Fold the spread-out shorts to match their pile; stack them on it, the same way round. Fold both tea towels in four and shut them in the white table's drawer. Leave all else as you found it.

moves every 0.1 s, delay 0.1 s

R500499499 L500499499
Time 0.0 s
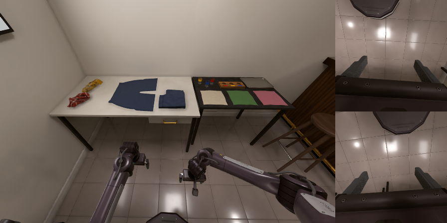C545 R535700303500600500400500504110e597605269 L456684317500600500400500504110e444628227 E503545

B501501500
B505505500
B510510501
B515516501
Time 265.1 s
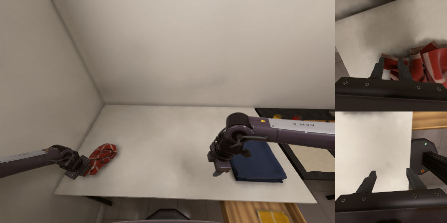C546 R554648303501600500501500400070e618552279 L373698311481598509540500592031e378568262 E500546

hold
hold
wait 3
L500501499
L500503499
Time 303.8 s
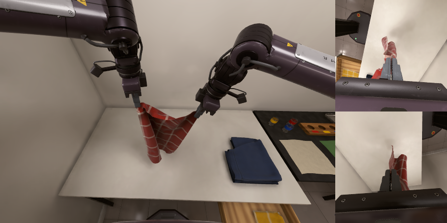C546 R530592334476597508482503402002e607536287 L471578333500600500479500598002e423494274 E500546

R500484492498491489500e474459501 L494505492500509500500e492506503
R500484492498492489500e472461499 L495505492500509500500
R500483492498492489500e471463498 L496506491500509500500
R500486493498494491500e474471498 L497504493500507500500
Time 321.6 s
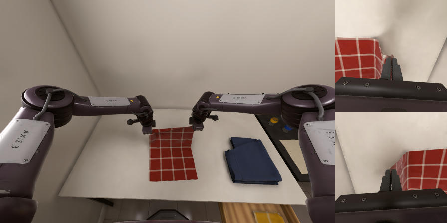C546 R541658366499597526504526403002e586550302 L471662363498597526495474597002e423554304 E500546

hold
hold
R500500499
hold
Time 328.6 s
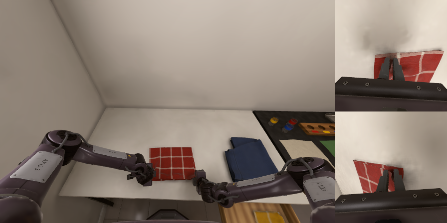C546 R545706310498583556504556417019e605593275 L473705311498595530495470595015e416587293 E500546

R499499497 L501499497
hold
hold
hold
R499500496497500500500 L500500496
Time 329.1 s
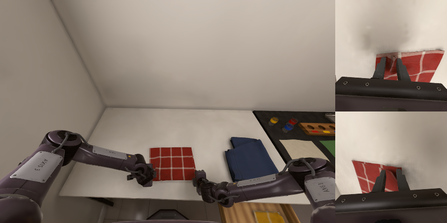C546 R545706310498584555504555416024e606593275 L473705310498595530495470595024e416587293 E500546

R499500493494500500500 L500500492498500500500
R500500490491500500500 L500499487497500500500
R501501487488500500500 L500499485496500500500
R501501484488500499500 L500500484495500500500
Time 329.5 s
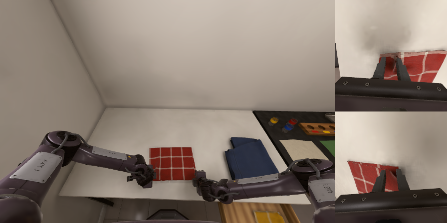C546 R545706307498588547504548412024e607592274 L473705307498596528495472596024e415587292 E500546

R500500482489500499500 L500500484495500500500
R500500482490500500500 L500499482495500500500
R501500481491500500500 L500499482495500499500e500499500
R500501482491500499500 L500499485495500499500
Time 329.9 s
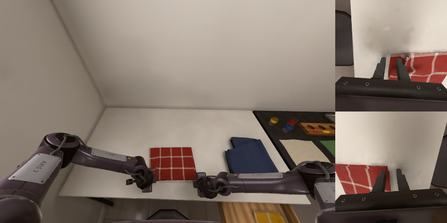C546 R546707300498595532505532405024e609591271 L473705300498598521495479598024e414588291 E500546

R499500486491500499500 L500498488495500500500
R500498491493500500500 L500497491496500500500
R500496495496500500500 L500496494497500500500
R500493497497500500500 L500494496498500500500
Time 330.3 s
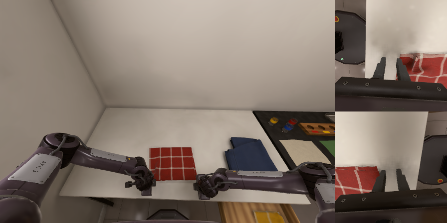C546 R546707294499598520505520402024e609592271 L474705295499599514495486599024e414588291 E500546

R500490497497500500500 L500491496498500500500
R500487498497500500500 L499488497498500500500
R499484498497500500500 L499486497498500500500
R499481497497500499500 L500485497498500500500
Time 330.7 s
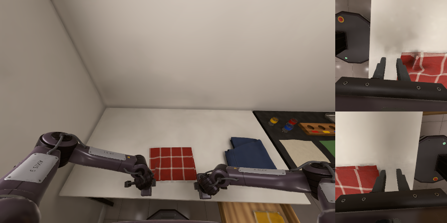C546 R546703293499599515505515401024e610590271 L474701294499599510495490599024e413587292 E500546

R500480498497500499500e502492505 L500484497498500500500
R500484499e501493505 L500486498498500500500
R499488499498500500500 L500490499
R499493499 L499494499
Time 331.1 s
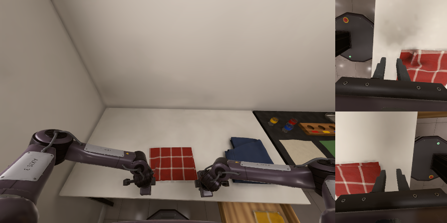C546 R546695293500599512505512401024e612587272 L474695293499600507495493600024e411584292 E500546

hold
hold
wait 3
R499500498
hold
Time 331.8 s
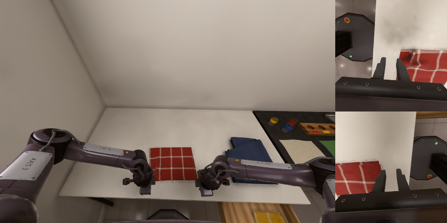C546 R546693293500599510505510401024e612587272 L474693293499600507495493600024e411583292 E500546

hold
hold
L499502504
L499504509499501500500
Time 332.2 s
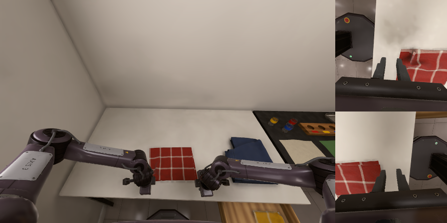C546 R546694293500599510505510401024e612587272 L474694293499600507495493600024e411583292 E500546

L499506515498502500500
L499507520498502499500
L499508521498502499500e508498505
L498508520498503500500
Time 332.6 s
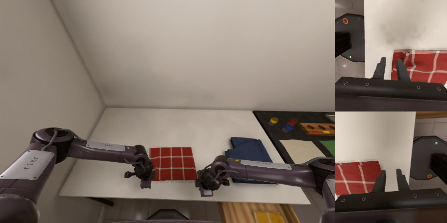C546 R546694293500599510505510401024e612587272 L473697301500600504497496600024e412583293 E500546

L498508520498503500500
L498508520498502500500
L498507516498501500500
L499504511499501500500
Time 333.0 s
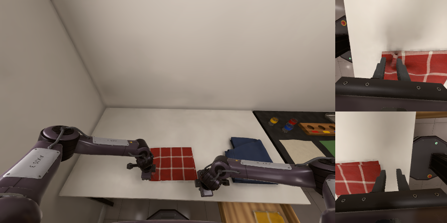C546 R546694292500599510505510401024e612587272 L472701310500600501501499600024e416583295 E500546

L499502505500501500500
L499500501
hold
hold
L499502500
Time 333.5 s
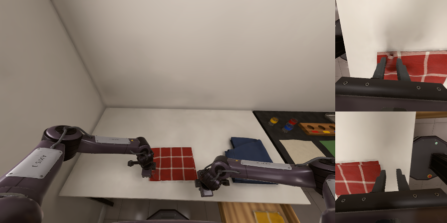C546 R546694292500599510505510401024e612587272 L472701312500600500502500600024e418584295 E500546

L499504500
L499507500
L499509500
L499509500
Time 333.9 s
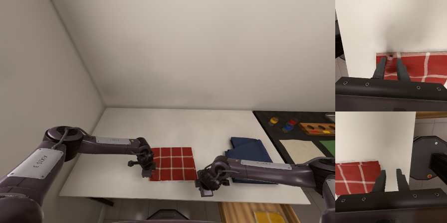C546 R546694292500599510505510401024e612587272 L472703313500600500502500600024e418585295 E500546

L500509500
L500510500
L500509500
L500507500
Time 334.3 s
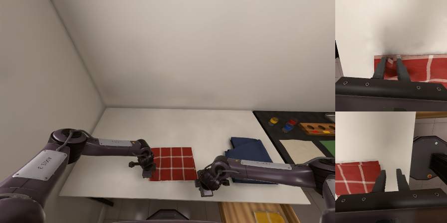C546 R546694292500599510505510401024e612587272 L472708313500600500502500600024e420587295 E500546

L499505500
hold
hold
hold
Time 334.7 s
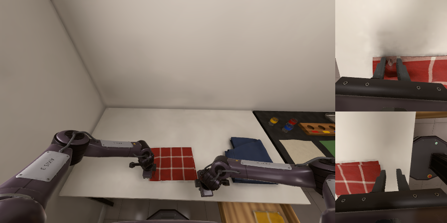C546 R546694293500599510505510401024e612587272 L472710313500600500502500600024e421589294 E500546

L499499499
L499497499
L499495499
L500493499
L500494499
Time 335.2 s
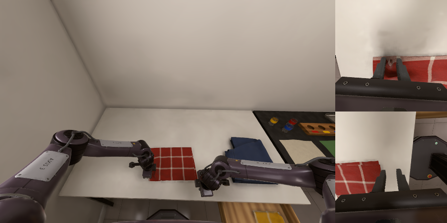C546 R546694292500599510505510401024e612587272 L472709313500600500502500600024e421588294 E500546

L500496500
L500497503
L500498505e505497504
L500499506
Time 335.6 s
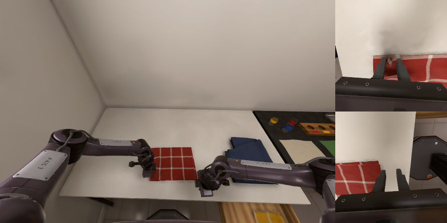C546 R546694292500599510505510401024e612587272 L472707314500600500502500600024e420587295 E500546

L499500506
L499501505
L500501504
L499501503
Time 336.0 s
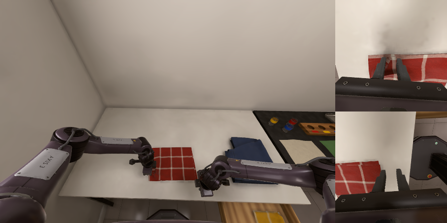C546 R546693292500599510505510401024e612587272 L472707317500600500502500600024e422586296 E500546

L499501502
hold
L500500499
hold
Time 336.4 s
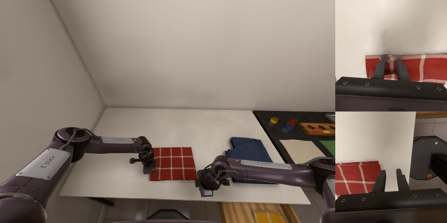C546 R546693292500599510505510401024e612587272 L472708318500600500502500600024e423587296 E500546

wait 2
L500501498
L499502498
L499502497
L499501495
L499501494
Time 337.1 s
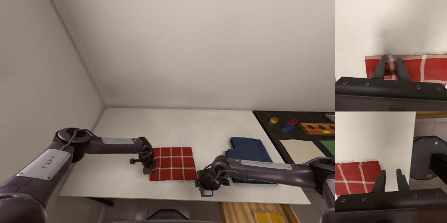C546 R546693292500599510505510401024e612587272 L472709318500600500502500600024e423587296 E500546

L499501493
L499500493
L499500494
L499500494
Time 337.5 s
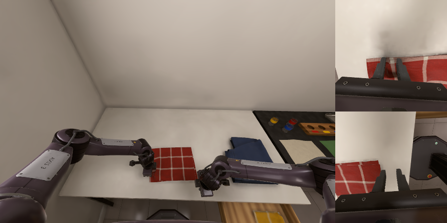C546 R546693292500599510505510401024e612587272 L472709315500600500502500600024e422588295 E500546

L499501494
L499501495
L499500496
hold
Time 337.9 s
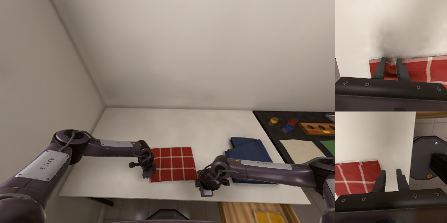C546 R546693292500599510505510401024e612587272 L472710313500600500502500600024e421588294 E500546

hold
hold
L499496499500500500516
L500493499
L500489499
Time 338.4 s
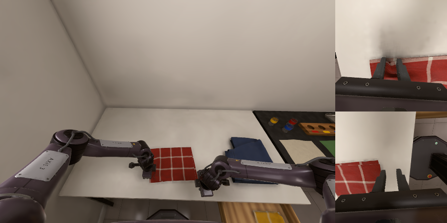C546 R546693292500599510505510401024e612587272 L472709312500600500502500600024e421588294 E500546

L501487498
L502486497
L504486496
L505487496
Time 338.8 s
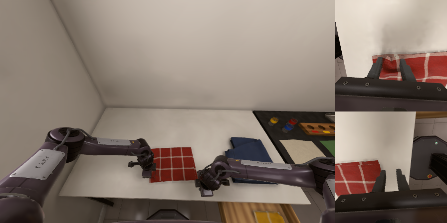C546 R546693292500599510505510401024e612587272 L473704312500600500502500600040e419585295 E500546

L506488496e502493504
L506490496
L504493496
L502497497
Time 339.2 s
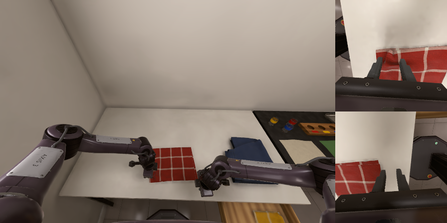C546 R546693293500599510505510401024e612587272 L475699311500600500502500600040e419583296 E500546

hold
hold
L499499499
hold
L501501499
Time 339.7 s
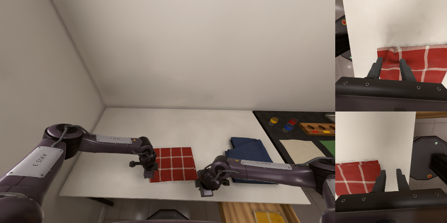C546 R546693292500599510505510401024e612587272 L476698310500600500502500600040e419583296 E500546

L502504499
L503507499
L503509500
L503510500
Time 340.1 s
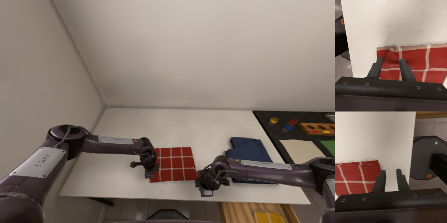C546 R546693292500599510505510401024e612587272 L477701310500600500502500600040e420584296 E500546

L503511499
L501510499
L500510500
L500510500
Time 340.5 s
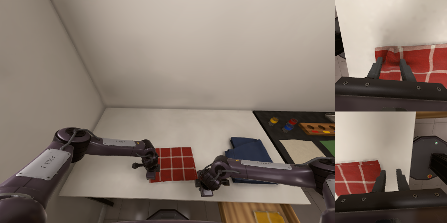C546 R546693292500599510505510401024e612587272 L478706311499600500502500600040e423587296 E500546

L500510500
L500508500
L500506499
L500503499
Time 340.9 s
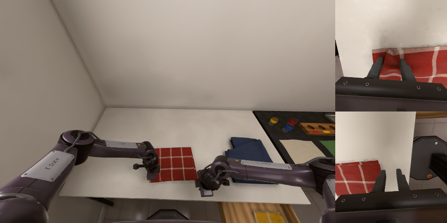C546 R546693292500599510505510401024e612587272 L478710311499600500502500600040e425589295 E500546

hold
hold
L499500496500500500525
L499500493
L499500492
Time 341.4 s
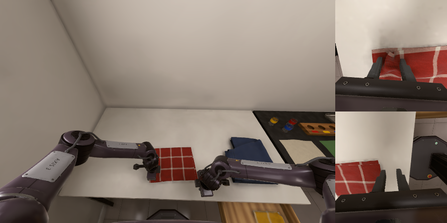C546 R546694293500599510505510401024e612587272 L478710311500600500502500600040e425590295 E500546

L499500492
L499500494
hold
hold
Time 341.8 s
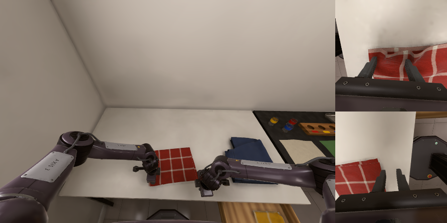C546 R546694293500599510505510401024e612587272 L478710308500600500502500600065e424590294 E500546

hold
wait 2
L499496499
L499491499
L499485499
